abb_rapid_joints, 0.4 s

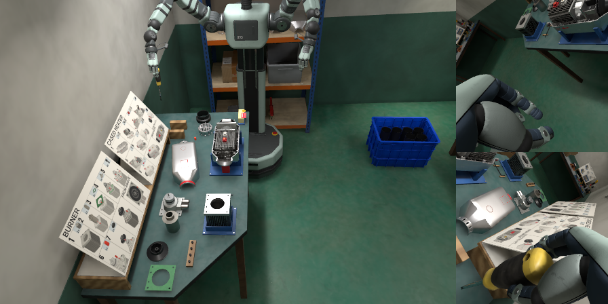R joints 160 36 -24 94 -10 -24 -56, 516 -465 1141, 8 -9 -99, 95 30 5, 22, tips 12 20 104, 19 58 106, 5 51 104, -8 36 47. L joints 170 20 -24 121 -13 -16 -42, 454 329 1151, -1 1 -100, -95 30 1, 5, tips 13 -26 104, 13 -52 106, 5 -36 63, -9 -34 56. Torso joints 820. Base. Camera 2081 225 2060, -72 -15 -68, -14 99 -7
T_ROB_R: MoveAbsJ [160.4,36.3,-24.2,94.2,-10.1,-23.9,-55.8], vmax, fine, tool0;
T_ROB_R: g_MoveTo 22.3;
T_ROB_R: Set_thumb [12.2,19.5,104.4];
T_ROB_R: Set_index [19.4,57.5,105.6];
T_ROB_R: Set_middle [5.1,51.4,103.9];
T_ROB_R: Set_ring [-8.5,36.4,46.8];
T_ROB_L: MoveAbsJ [170.1,19.5,-24.1,120.7,-13.3,-15.8,-42.1], vmax, fine, tool0;
T_ROB_L: g_MoveTo 5.1;
T_ROB_L: Set_thumb [12.9,-26.4,104.3];
T_ROB_L: Set_index [13.1,-51.9,105.7];
T_ROB_L: Set_middle [5.5,-36.4,62.7];
T_ROB_L: Set_ring [-8.5,-34.0,55.5];
Set_torso [820.4];
Set_base [0.0,0.0,0.0];

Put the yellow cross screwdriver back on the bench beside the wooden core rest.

T_ROB_R: MoveAbsJ [155.9,40.5,-25.9,94.3,-19.5,-21.2,-72.8], vmax, fine, tool0;
T_ROB_R: g_MoveTo 7.1;
T_ROB_R: Set_thumb [14.5,40.3,98.5];
T_ROB_R: Set_index [17.3,40.2,99.8];
T_ROB_R: Set_middle [5.3,48.5,102.8];
T_ROB_R: Set_ring [-8.4,36.4,46.8];
T_ROB_L: g_MoveTo 5.3;
T_ROB_L: Set_thumb [12.8,-25.6,104.9];
T_ROB_L: Set_index [12.8,-52.1,105.4];
T_ROB_L: Set_middle [5.4,-36.7,62.9];
T_ROB_L: Set_ring [-8.5,-34.0,55.6];
Set_base [0.0,0.1,0.0];
